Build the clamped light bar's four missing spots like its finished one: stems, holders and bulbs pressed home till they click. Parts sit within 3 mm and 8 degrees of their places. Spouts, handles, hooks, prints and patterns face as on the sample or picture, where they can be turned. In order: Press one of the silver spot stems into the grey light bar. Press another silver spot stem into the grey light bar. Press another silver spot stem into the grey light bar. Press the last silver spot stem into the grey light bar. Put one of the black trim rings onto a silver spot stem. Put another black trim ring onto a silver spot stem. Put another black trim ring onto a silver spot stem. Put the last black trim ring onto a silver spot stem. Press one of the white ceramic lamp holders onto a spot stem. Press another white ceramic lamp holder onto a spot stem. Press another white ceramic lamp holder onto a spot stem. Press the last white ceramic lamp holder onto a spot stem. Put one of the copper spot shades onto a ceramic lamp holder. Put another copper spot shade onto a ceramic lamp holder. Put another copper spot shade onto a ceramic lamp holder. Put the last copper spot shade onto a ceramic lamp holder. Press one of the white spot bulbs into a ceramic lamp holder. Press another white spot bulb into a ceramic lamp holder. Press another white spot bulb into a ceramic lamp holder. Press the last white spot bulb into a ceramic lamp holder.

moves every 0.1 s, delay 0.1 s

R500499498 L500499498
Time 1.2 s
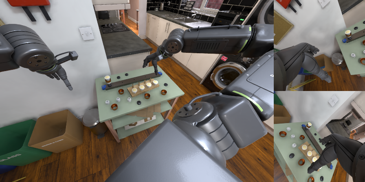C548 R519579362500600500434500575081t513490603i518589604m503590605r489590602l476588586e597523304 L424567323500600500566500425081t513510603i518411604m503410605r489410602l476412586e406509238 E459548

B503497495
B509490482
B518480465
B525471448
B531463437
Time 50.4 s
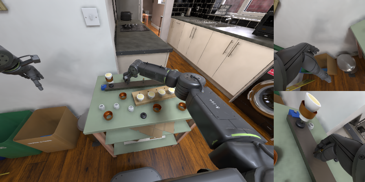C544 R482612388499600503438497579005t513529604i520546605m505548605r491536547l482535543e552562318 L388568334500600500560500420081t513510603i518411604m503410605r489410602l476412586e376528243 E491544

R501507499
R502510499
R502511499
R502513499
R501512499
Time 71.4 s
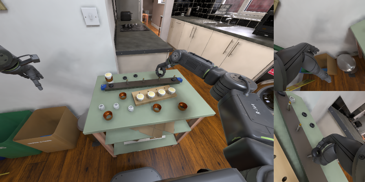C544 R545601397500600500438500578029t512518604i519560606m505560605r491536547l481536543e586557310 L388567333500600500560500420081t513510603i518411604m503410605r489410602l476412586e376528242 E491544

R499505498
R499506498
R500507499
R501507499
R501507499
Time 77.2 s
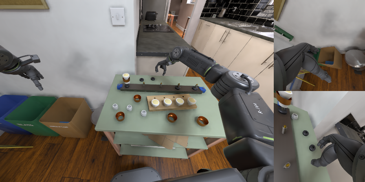C544 R544596397500600500438500578047t512509604i520569605m506569605r491534555l482533550e587555307 L388568333500600500560500420081t513510603i518411604m503410605r489410602l476412586e376528245 E491544

B518491564
B515492553
B510494539
B505497522
hold
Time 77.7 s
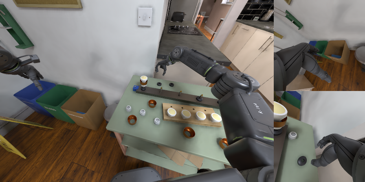C544 R545596397500600500438500578047t512509604i520569605m506569605r491534555l482533550e586555308 L388568333500600500560500420081t513510603i518411604m503410605r489410602l476412586e376528242 E491544

hold
hold
hold
hold
hold
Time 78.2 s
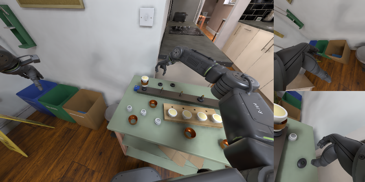C544 R544596397500600500438500578047t512509604i520569605m506569605r491534555l482533550e586555310 L388568333500600500560500420081t513510603i518411604m503410605r489410602l476412586e376528242 E491544

hold
R506494497
R513490496
R526489493
R537493490
R547502488
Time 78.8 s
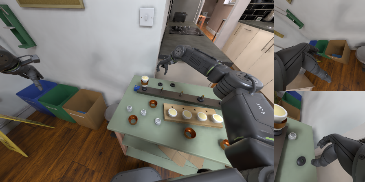C544 R548594396500600500438500578047t512509604i520569605m506569605r491534555l482533550e588555309 L388568333500600500560500420081t513510603i518411604m503410605r489410602l476412586e376528242 E491544

R551511487
R550522488
R545530489
R534535491
R524536493
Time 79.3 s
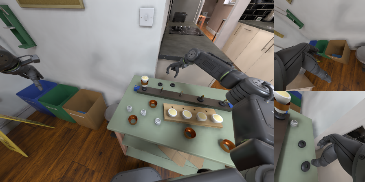C544 R566599392500600500438500578047t512509604i520569605m506569605r491534555l482533550e598558302 L388567333500600500560500420081t513510603i518411604m503410605r489410602l476412586e375528242 E491544

R513531496e501511499
R507524497e499508501
R502515498e498504502
hold
hold
